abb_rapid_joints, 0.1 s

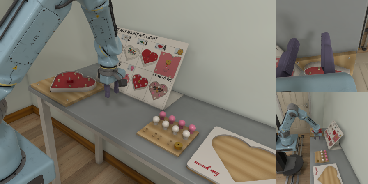R joints 41 33 45 121 -48 48 -73, 478 -47 887, 0 0 -100, -100 2 0, 40. Torso joints 467. Base. Camera -73 -570 1303, 73 50 -47, 60 -80 6
MoveAbsJ [40.8,32.9,45.1,120.7,-48.3,47.6,-73.4], vmax, fine, tool0;
g_MoveTo 40.3;
Set_torso [467.4];
Set_base [0.0,0.0,0.0];

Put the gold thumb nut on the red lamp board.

MoveAbsJ [47.6,33.3,44.5,119.6,-48.3,48.3,-81.3], vmax, fine, tool0;
